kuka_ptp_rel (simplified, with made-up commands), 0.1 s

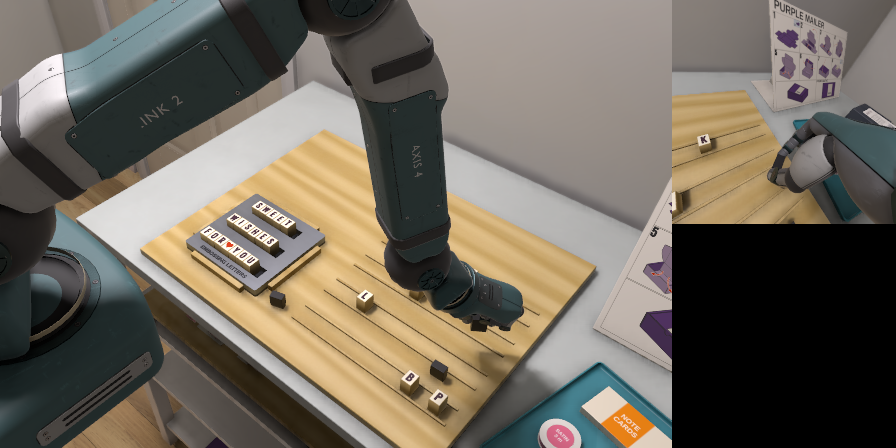R joints 28 56 114 -28 35, 537 -222 889, 25 26 -93, 56 -82 -8, 8, tips 15 31 124, 15 64 125, 7 44 69. Torso joints 791. Base. Camera -41 -484 1627, 54 50 -68, 67 -74 -1

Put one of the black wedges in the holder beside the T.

PTP_REL {A1 -1.92, A2 -0.88, A3 -0.78, A4 4.44, A5 -8.01}
GRIP(0.0)
